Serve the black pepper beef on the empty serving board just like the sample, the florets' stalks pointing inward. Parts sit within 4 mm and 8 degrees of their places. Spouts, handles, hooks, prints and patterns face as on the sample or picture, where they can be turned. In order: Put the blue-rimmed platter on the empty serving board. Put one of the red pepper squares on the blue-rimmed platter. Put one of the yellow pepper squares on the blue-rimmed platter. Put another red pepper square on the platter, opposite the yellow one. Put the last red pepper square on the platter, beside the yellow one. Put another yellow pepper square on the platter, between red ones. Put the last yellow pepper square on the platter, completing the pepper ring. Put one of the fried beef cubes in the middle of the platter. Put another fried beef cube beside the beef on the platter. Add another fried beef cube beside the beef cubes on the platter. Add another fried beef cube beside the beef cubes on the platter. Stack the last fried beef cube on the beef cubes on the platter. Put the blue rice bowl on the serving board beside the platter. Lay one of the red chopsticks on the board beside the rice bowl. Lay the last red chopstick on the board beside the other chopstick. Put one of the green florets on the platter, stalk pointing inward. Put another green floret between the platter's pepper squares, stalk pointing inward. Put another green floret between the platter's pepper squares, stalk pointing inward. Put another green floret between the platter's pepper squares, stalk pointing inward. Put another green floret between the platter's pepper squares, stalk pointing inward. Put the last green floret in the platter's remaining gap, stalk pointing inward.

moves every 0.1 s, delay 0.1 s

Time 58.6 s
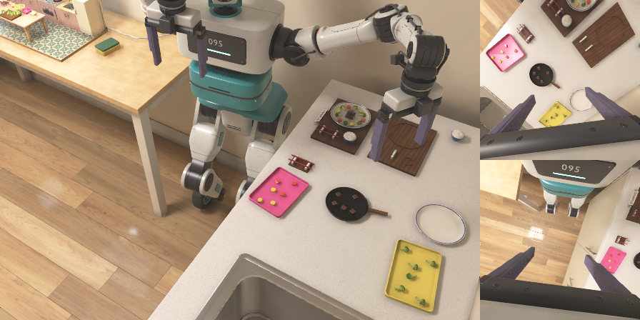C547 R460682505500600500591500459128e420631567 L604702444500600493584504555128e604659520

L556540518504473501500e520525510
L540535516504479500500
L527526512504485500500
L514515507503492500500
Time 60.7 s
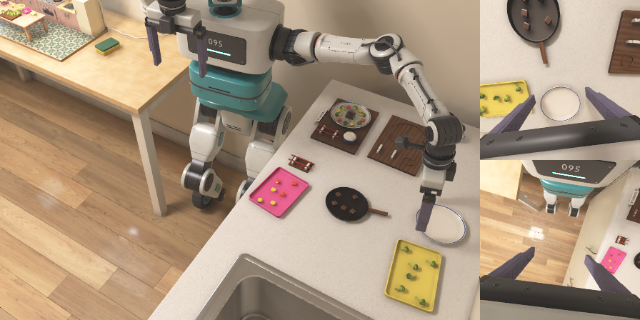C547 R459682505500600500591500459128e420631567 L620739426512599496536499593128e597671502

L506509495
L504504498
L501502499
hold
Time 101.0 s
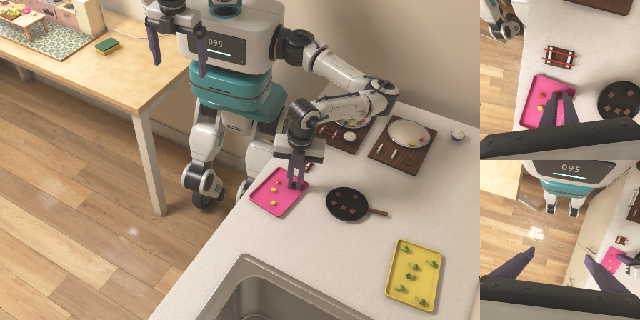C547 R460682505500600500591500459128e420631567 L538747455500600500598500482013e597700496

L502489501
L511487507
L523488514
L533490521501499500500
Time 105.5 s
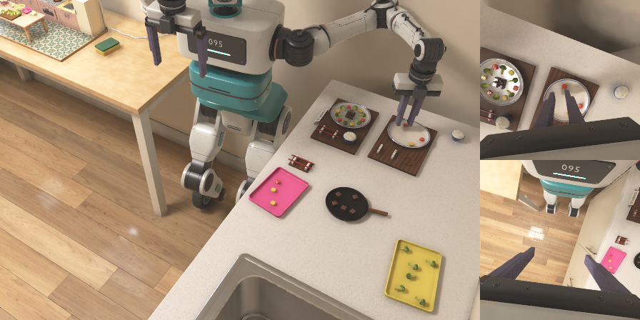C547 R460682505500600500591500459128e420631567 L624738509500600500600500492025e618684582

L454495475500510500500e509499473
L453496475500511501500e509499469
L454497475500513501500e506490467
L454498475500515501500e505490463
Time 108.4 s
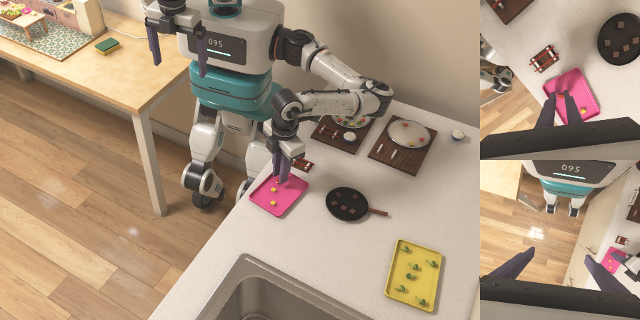C547 R460682505500600500591500459128e421631567 L528744460500600500550500413021e592699492

L500506500
L500504500
hold
L500501499
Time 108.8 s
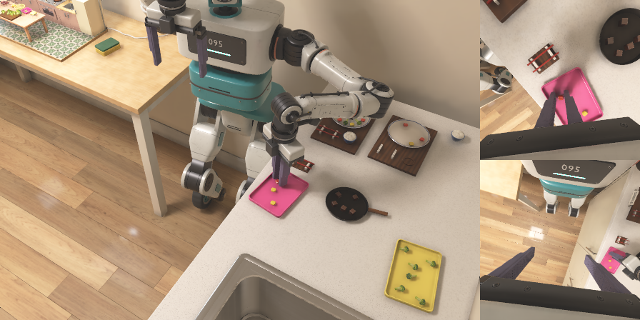C547 R460682505500600500591500459128e420631567 L528746460500600500550500413021e592699492

L500501499500500500497
hold
hold
L500500501500500500496
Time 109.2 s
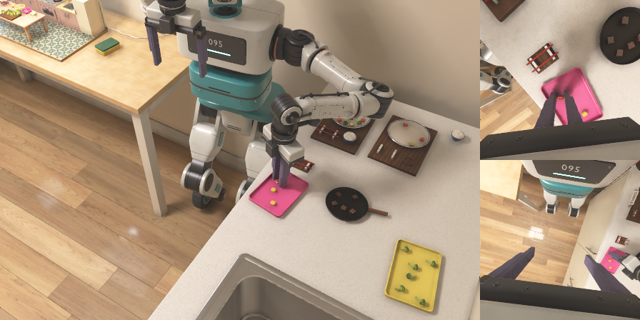C547 R460682505500600500591500459128e421631567 L528747459500600500550500413018e592699492

hold
L500500500500500500497
hold
L500500500500500500497
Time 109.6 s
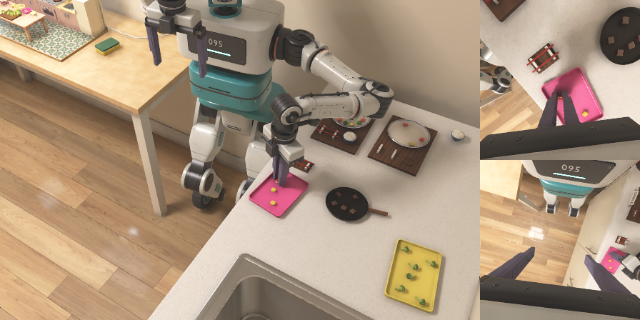C547 R460682505500600500591500459128e421631567 L528747460500600500550500413014e592699492

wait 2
L501499500
L502496500
L504492502
L514490506
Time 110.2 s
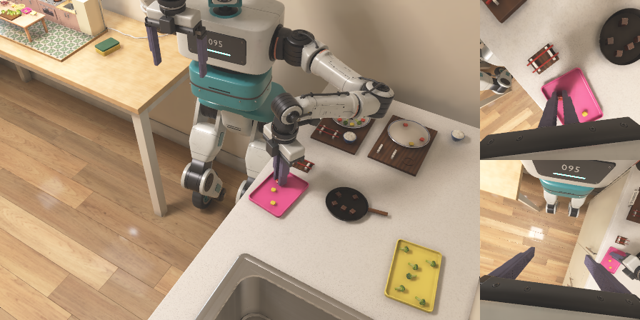C547 R460682505500600500591500459128e421631567 L528745460500600500550500413013e593699492

L526490511
L536491516500501500500
L543492519
L546493521501501500500
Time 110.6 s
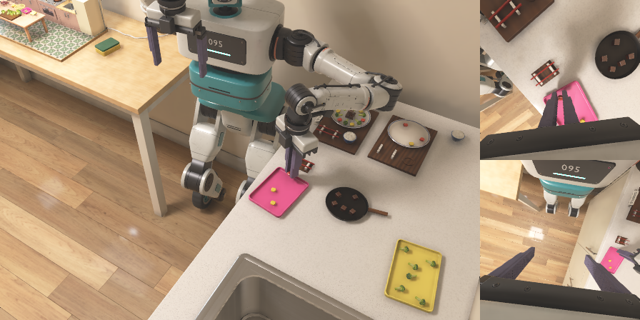C547 R460682505500600500591500459128e420631567 L541741465500600499549500413013e605697503

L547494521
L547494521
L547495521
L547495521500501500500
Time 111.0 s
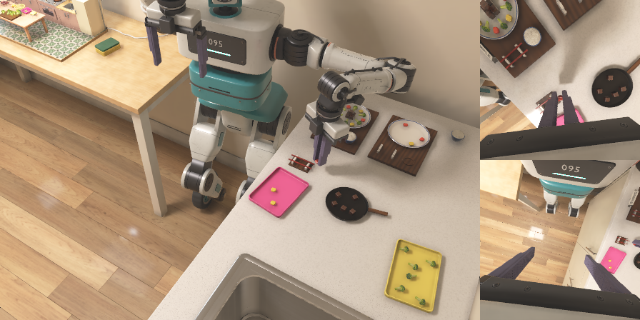C547 R460682505500600500591500459128e420631567 L562739474500600500549500413013e617696523

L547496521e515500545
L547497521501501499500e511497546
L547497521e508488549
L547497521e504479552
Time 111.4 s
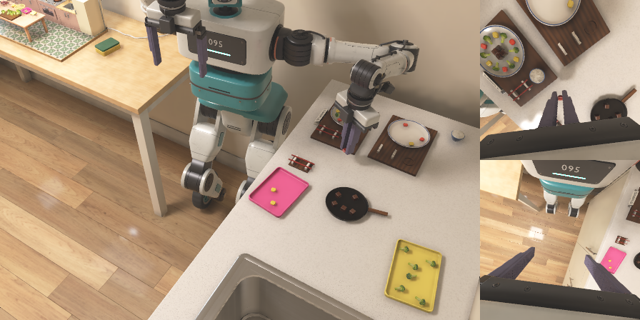C547 R460682505500600500591500459128e420631567 L583737483499600500547500412011e623693545

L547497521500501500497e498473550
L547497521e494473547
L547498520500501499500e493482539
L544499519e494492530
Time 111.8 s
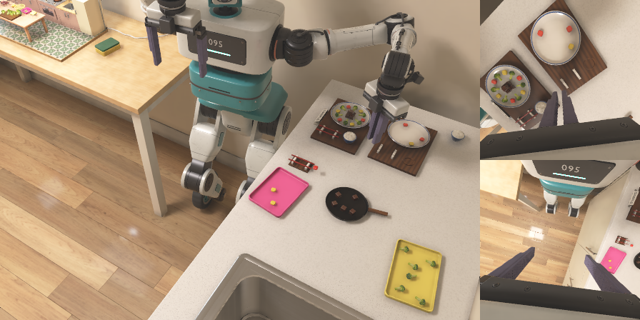C547 R460682505500600500591500459128e421631567 L604736493499600500546501411007e622683566

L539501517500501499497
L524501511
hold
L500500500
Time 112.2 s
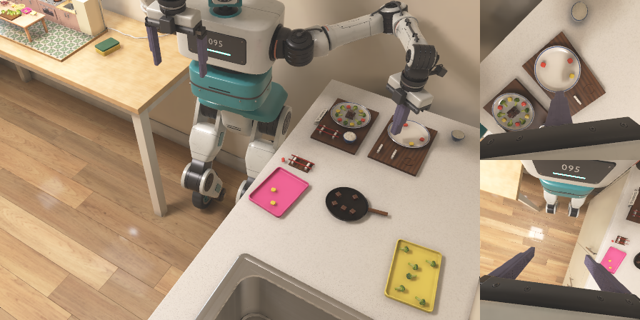C547 R460682505500600500591500459128e420631567 L618736498500600500545500411000e620682572

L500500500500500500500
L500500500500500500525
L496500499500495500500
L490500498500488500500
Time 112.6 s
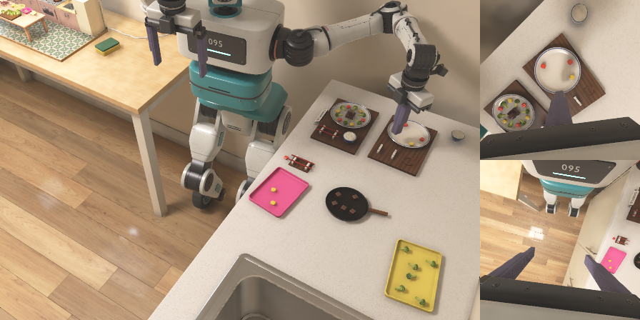C547 R460682505500600500591500459128e420631567 L618736498500600500546500411000e620682572

L482500497500483500500
L475501496500481500500
L471501496500482500500
L471500496500482500500
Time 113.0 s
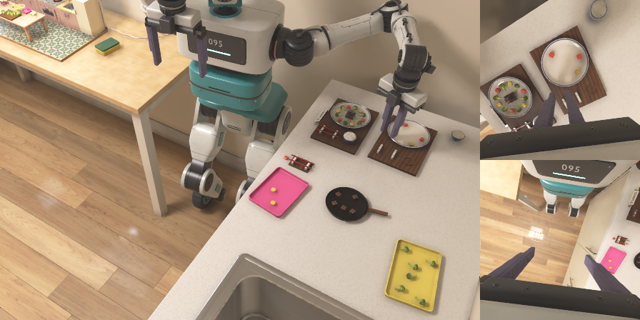C547 R460682505500600500591500459128e420631567 L609736497500600500567500426025e620680570

L471500495500481501500
L470500495500481501500
L470500495500482500500
L470500496500482500500
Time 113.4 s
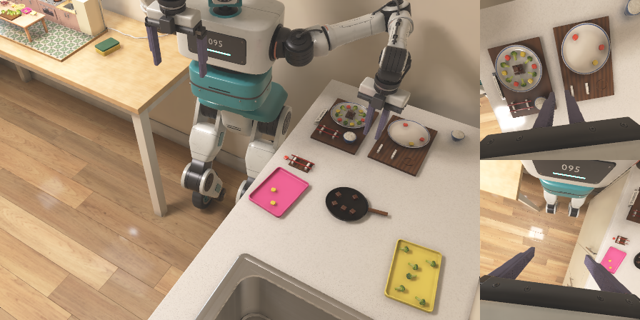C547 R460682505500600500591500459128e421631567 L596736495501600500585500448025e621678565

L470500496500481501500
L471499495500481501500
L471499495500482501500e502501480
L470500496500482501500e501502477
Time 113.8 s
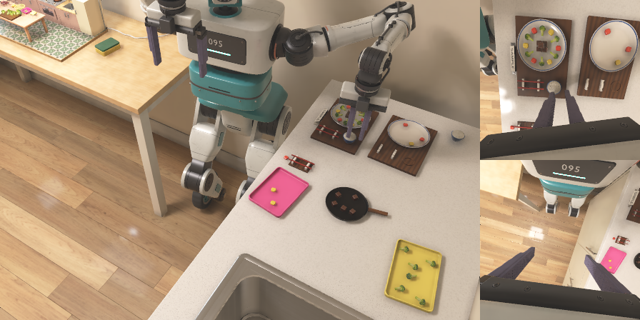C547 R460682505500600500591500459128e421631567 L583736493500600500596500474025e621677556

L471500496500481500500e501503475
L471500495500481500500
L470500495500481501500
L470500496500481501500
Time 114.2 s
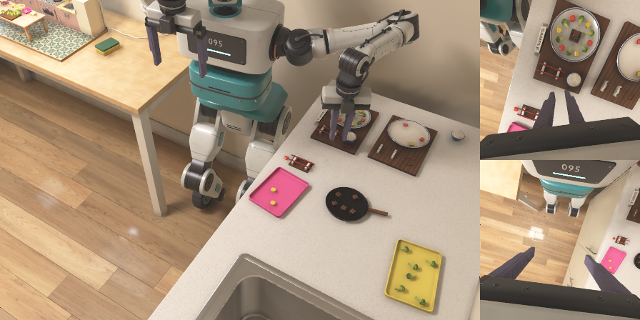C547 R460682505500600500591500459128e420631567 L569736492501600500600499502025e621678543

L471500496500481500500
L471500495500481500500
L471500495500482501500
L474501495500484501500
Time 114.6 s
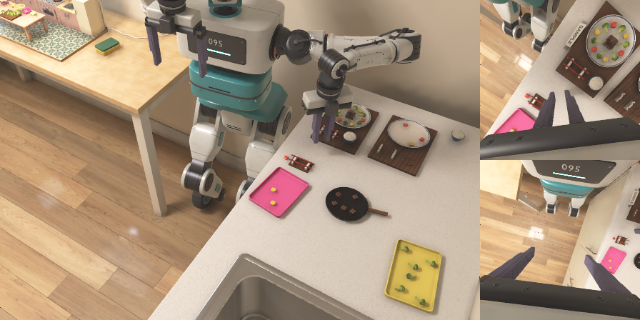C547 R459682505500600500591500459128e420631567 L556736490501600500595499530025e618689525

L476501496500484501500e480545454
L476501496500485500500e480524464
L477500496499486499500e481507471
L476501496500486500500e483502476
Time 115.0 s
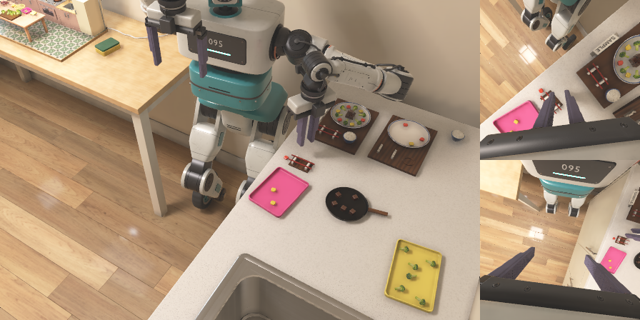C547 R460681505500600500591500459128e420631567 L546736488500600500586500551025e608702508

L474502495500484501500e480502476
L475505494500482501500e482499480
L480511494500482500500e490496488
L489513494500487500500
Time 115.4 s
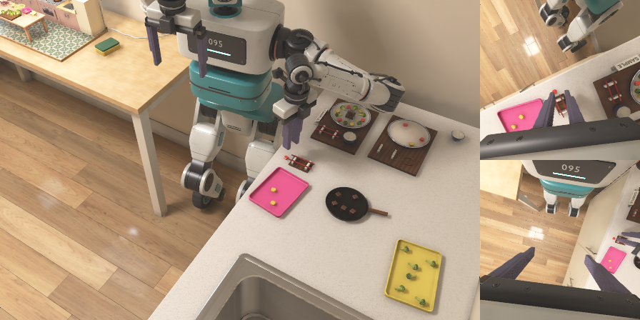C547 R459682505500600500591500459128e420631567 L535738486500600500570500571025e601701499

L497513495
L502510497500499501500
hold
hold
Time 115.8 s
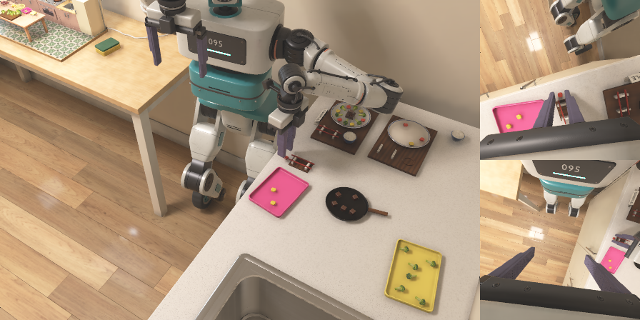C547 R460682505500600500591500459128e420631567 L534743484500600500564500577025e602702500

hold
hold
L500504500500501500497
L501509499500501500496
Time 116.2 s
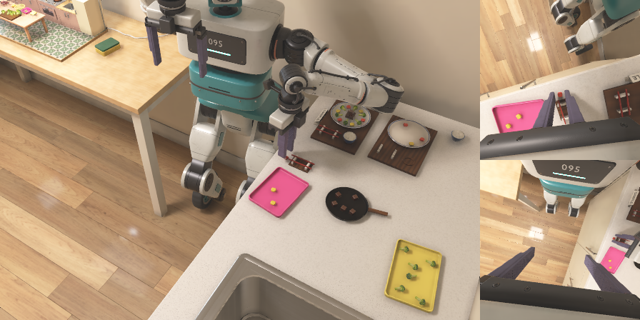C547 R460682505500600500591500459128e420631567 L534743484500600500564500577025e602702501

L501510499
L501509499500500500497
L500507500
L500504500
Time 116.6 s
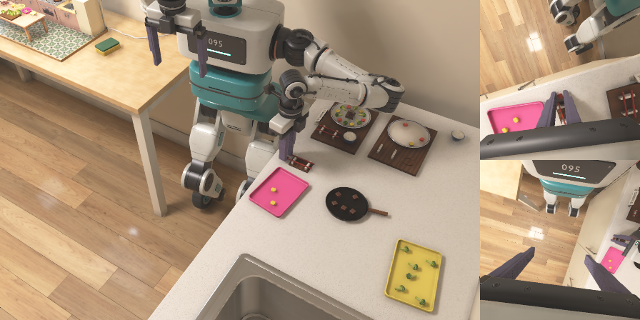C547 R460682505500600500591500459128e420631567 L534747484500600500565500576018e603703502

L500502500
hold
hold
L500500500499500500497
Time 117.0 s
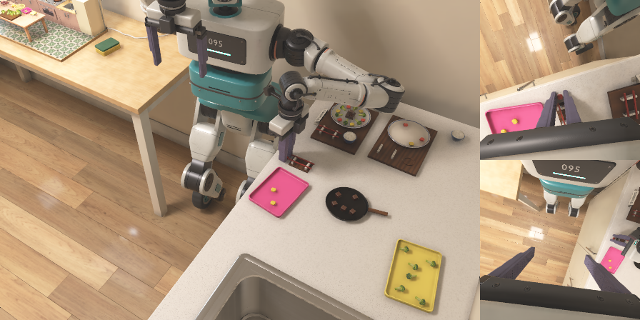C547 R460682505500600500591500459128e420631567 L534748484500600500565500576018e603703502

L500500500500500500496
hold
L500500500500500500497
hold
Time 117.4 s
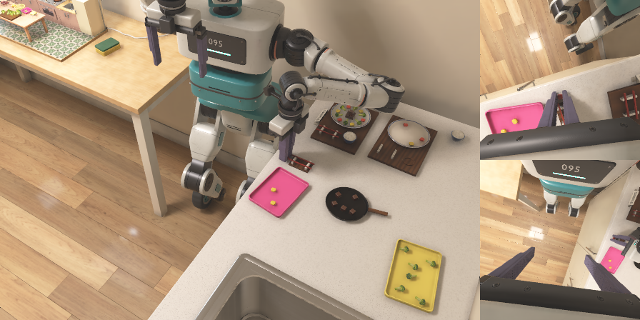C547 R460682505500600500591500459128e420631567 L534748484500600500565500576013e603703502

hold
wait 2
L500494500
L500486500500501500500
L501479500500502500500
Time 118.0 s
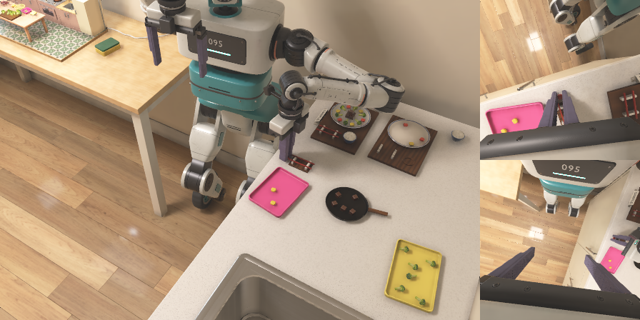C547 R460682505500600500591500459128e420631567 L534746484500600500565500576013e603702501

L504475501500504500500e498492497
L512478502500509500500e507486506
L522484504500515500500
L527490506500517500500
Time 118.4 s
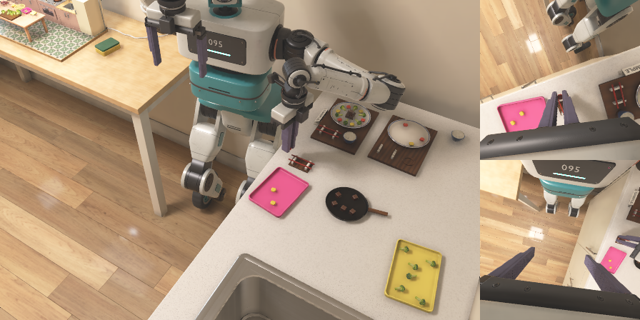C547 R459682505500600500591500459128e421631567 L538736484500600500573500569013e606698504

L528493506500518500500
L529494506501518499500
L529495506501518499500
L529496505500518500500
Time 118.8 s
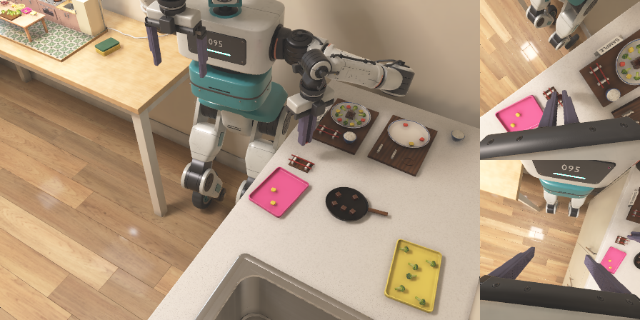C547 R460682505500600500591500459128e420631567 L550733487500600500589500546013e614696517

L529497505500518500500
L529497506500518499500
L529498506500518499500
L529498506500519500500e510491536
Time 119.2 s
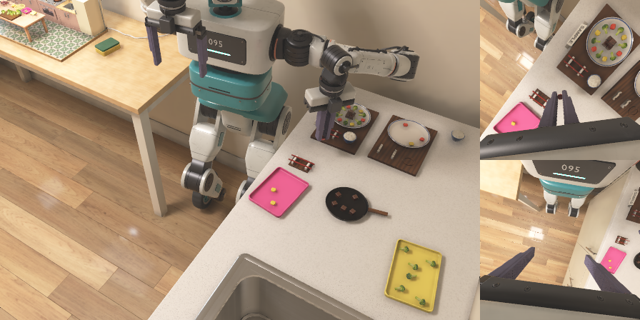C547 R460682505500600500591500459128e420631567 L563731489500600500598500521013e620693531

L529498506500519500500e508488537
L530498506500519499500e505485536
L529499505500519499500e503483536
L529500505500518500500e500482535
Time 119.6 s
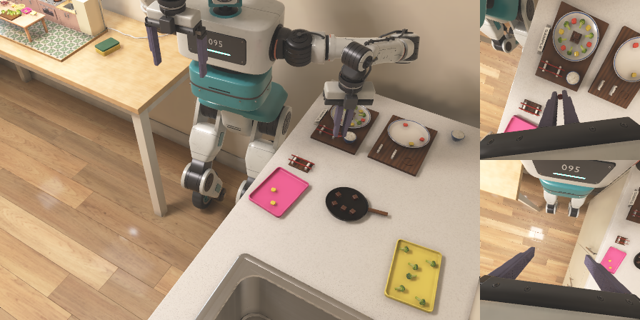C547 R459682505500600500591500459128e420631567 L577731492500600500600500492013e623687548

L529499506500518500500e497480534
L529499506500519499500e495479531
L529500506500519499500e494482527
L530501505500519500500e496492522
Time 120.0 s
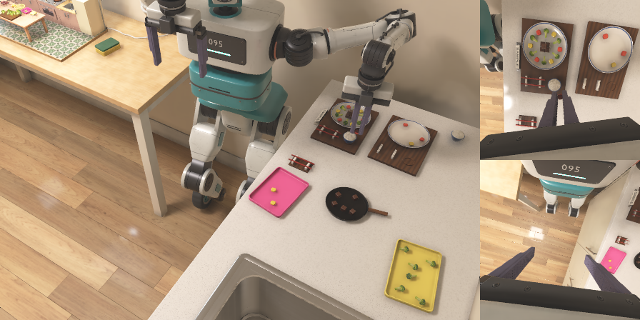C547 R459682505500600500591500459128e420631567 L589730494500600500593500464013e621678561

L530501505500519500500
L529502506500518499500
L529502506500518499500
L529502506500518500500
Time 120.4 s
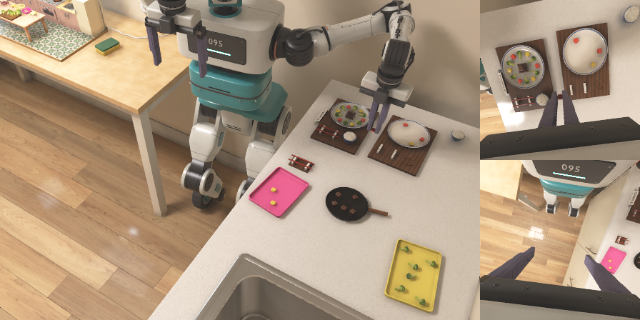C547 R460682505500600500591500459128e420631567 L603731497500600500580500440013e621680568

L529503506500518500500
L529505505499518499500
L528507505500518499500
L524510505500517499500
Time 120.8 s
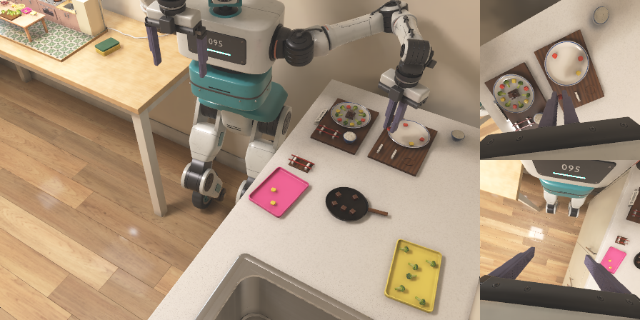C547 R460682505500600500591500459128e420631567 L616733499499600500560500420013e620682572

L519514504500515499500
L511514502500509499500
L504512501500503500500
L500507500
